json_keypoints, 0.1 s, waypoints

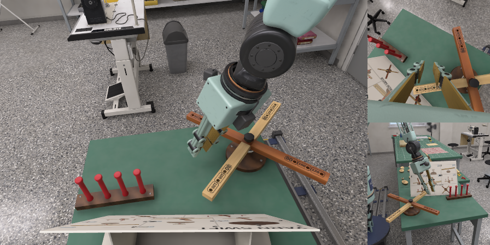R 644 -459 132, 30 -22 -93, -87 -45 -17, 33. Camera 718 -30 623, -5 -73 -68, -99 12 -5
{"arm": {"points": [607.6, -432.7, 243.5, 666.6, -447.2, 136.7, 620.4, -471.1, 127.5]}}

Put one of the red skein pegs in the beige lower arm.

{"arm": {"points": [621.4, -424.6, 234.0, 684.8, -436.7, 129.5, 643.1, -467.9, 121.1]}}
